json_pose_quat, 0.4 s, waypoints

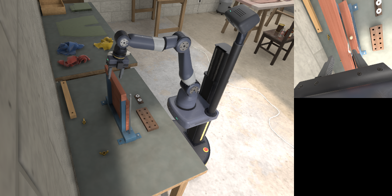R 583 -44 1122, 20 -3 -98, -98 0 -20, 55. Base. Camera 841 846 1789, -35 -66 -67, -91 41 7
{"arm": {"position": [0.583, -0.044, 1.122], "rotation": [0.061, -0.701, 0.705, -0.082], "gripper": 0.055}, "base": [0.000, 0.000, 0.000]}

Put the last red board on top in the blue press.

{"arm": {"position": [0.585, -0.047, 1.098], "rotation": [0.000, -0.711, 0.703, -0.002]}}
